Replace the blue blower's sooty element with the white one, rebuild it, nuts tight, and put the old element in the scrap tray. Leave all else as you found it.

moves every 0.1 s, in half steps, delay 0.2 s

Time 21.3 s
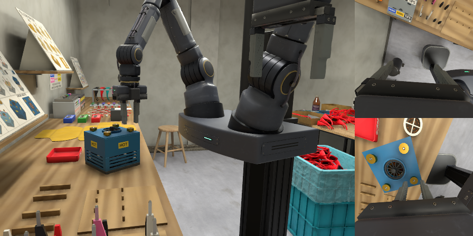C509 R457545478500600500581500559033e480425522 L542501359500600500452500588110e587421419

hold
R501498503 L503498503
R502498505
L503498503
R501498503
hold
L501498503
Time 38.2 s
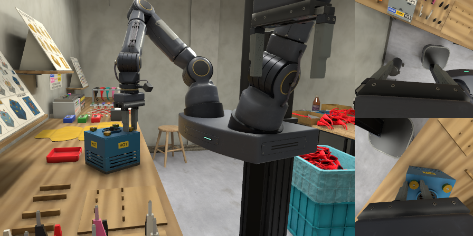C509 R457551479500600500441500419032e459441538 L542501359500600500452500588110e588421420

R502498501500610500500
R501500503500612500500
R501498503500612500500
R501498503500612500500
R501498503500610500500
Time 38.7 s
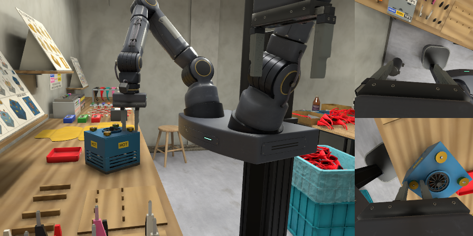C509 R457551479500600500400500505032e463436533 L542501359500600500452500588110e588421420

R502500501498610499500e512490483
R502500501498612499500
R501500503500612500500
R501498503501612498500
R502498501500610500500
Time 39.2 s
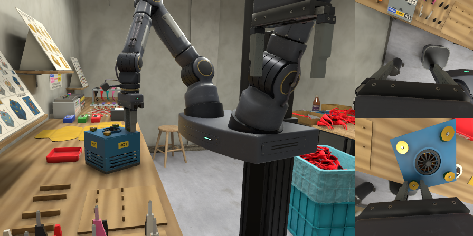C509 R457551479500600500449500586032e468432528 L542501359500600500452500588110e588421419

R502498501500612500500
R502498501500610500500
R499498502500610500500
R501500503500610500500e518492481
R501500503500588500500
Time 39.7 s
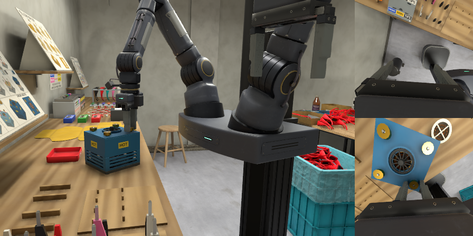C509 R457551479500600500543500590032e473429522 L542501359500600500452500588110e588421419

R501498503500544500500
hold
hold
hold
R501500503500500500479
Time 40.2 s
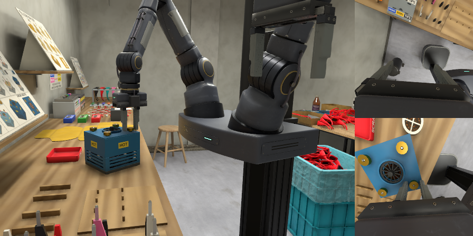C509 R457551479500600500581500559032e476427518 L542501359500600500452500588110e588421420

hold
hold
hold
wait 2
R502498501500476500500
R502498501500434500500
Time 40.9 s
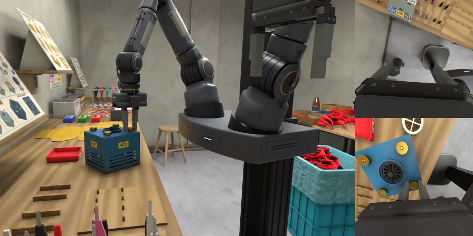C509 R457551479500600500581500559024e476428518 L542501359500600500452500588110e588421420

R502498501498402499500
R502498501498390499500
R501498503500390500500
R501498503499390502500
R501498503500390500500
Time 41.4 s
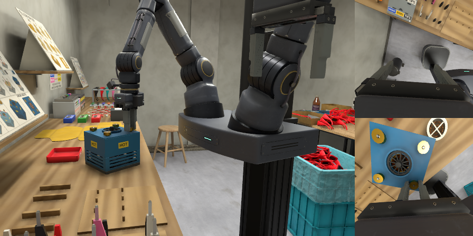C509 R457551479500600500535500594024e473429522 L542501359500600500452500588110e588421420

R503500503500388500500e475516527
R503500503500390500500
R503500503500388500500
R503500503500390500500
R503500503500388500500
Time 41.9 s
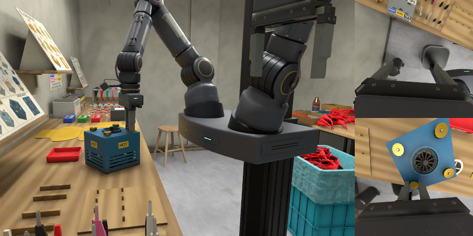C509 R457551478500600500441500581024e468432528 L542501359500600500452500588110e588421420

R501500504500388500500
R501500504500388500500
R501500504500390500500
R501500504500390500500
R501500504500390500500e479522522
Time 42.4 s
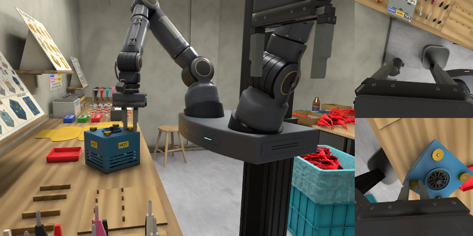C509 R457551478500600499400500496023e463436533 L542501359500600500452500588110e588421420

R501500504499388502500
R501500504499390502500
R501500504499390502500
R499500504499414502510
R499500504500454500508
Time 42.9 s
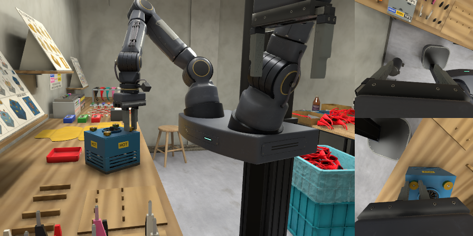C509 R457551478500600500448500415023e459441538 L542501359500600500452500588110e588421420

hold
hold
R499500502499500502500
hold
R502498501500524500500
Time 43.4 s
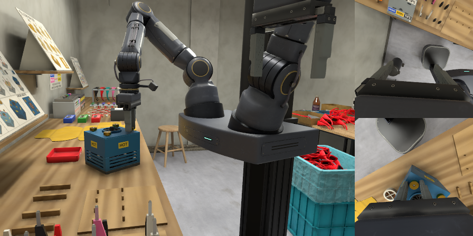C509 R457551479501600500485500401031e457443540 L542501359500600500452500588110e588421420

R501498503500566500500e505492491
R501500503500598500500
R504500501500608500500
R502500501500610500500
R502498501500610500500
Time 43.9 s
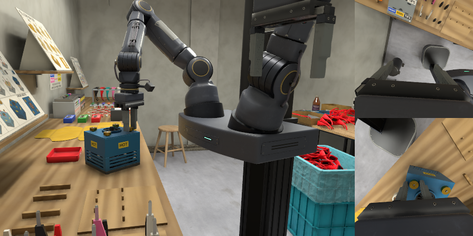C509 R457551479500600500449500414031e458441538 L542501359500600500452500588110e588421420

R501498503500612500500
R501498503500614500500
R501498503500612500500
R502500501498612499500e514488486
R502500501498610499500
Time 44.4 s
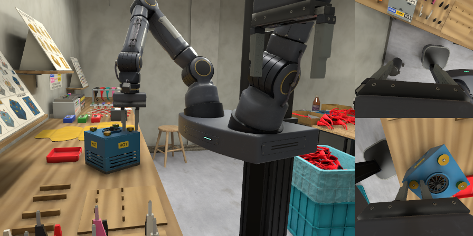C509 R457551479500600500400500495031e463436533 L542501359500600500452500588110e588421420

R501500503501610498500
R501498503501610498500
R500498500500612500500
R502498501500612500500
R502498501500610500500
